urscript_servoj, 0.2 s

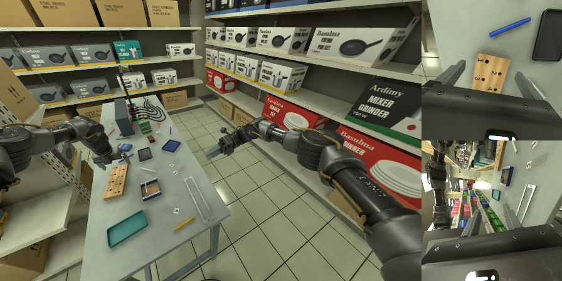R joints 82 12 -100 51 -36 69 -70, 592 19 1028, -41 86 -30, 46 -9 -88, 48. L joints 94 42 -124 58 -56 12 129, 639 517 901, 16 6 -98, 31 -95 0, 110. Torso joints 778. Base. Camera 137 2 1486, 78 1 -63, 1 -100 0
servoj([1.4346, 0.2111, -1.7519, 0.8853, -0.6238, 1.2005, -1.2151]) # right
rq_move(144) # right
servoj([1.6360, 0.7346, -2.1647, 1.0045, -0.9759, 0.2169, 2.2539]) # left
rq_move(0) # left
set_torso([0.778])
set_base([0.000, 0.000, 0.0000])

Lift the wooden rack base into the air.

servoj([1.4159, 0.1802, -1.7417, 0.8135, -0.6253, 1.2416, -1.1733]) # right
servoj([1.6202, 0.7317, -2.1612, 0.9962, -0.9636, 0.2118, 2.2526]) # left
set_base([0.000, 0.000, 0.0004])
